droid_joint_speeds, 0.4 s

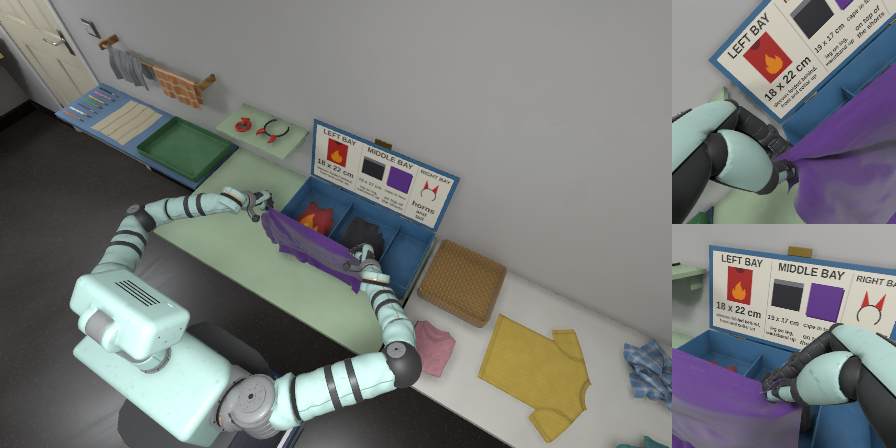R joints 87 68 -106 98 34 -4 120, 560 -172 334, 8 66 -74, 99 1 12, 0, tips 12 38 105, 19 41 105, 3 37 105. L joints 58 51 -49 102 67 -86 86, 560 168 336, 11 -8 -99, -99 0 -11, 0, tips 8 -41 102, 18 -42 104, 2 -45 105. Torso joints 403. Base. Camera 20 -422 1385, 48 28 -83, 51 -86 1

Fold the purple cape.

[-0.62, 0.13, 0.59, 0.28, -0.24, -0.31, 0.00, 1.00, 0.000, 0.000, 0.000, 0.000, 0.000, 0.000, 0.000, 0.000, 0.000, -0.24, 0.07, -0.04, 0.32, -0.28, 0.01, 0.21, 1.00, 0.000, 0.000, 0.000, 0.000, 0.000, 0.000, 0.000, 0.000, 0.000, 0.000, 0.000, 0.000, 0.000]
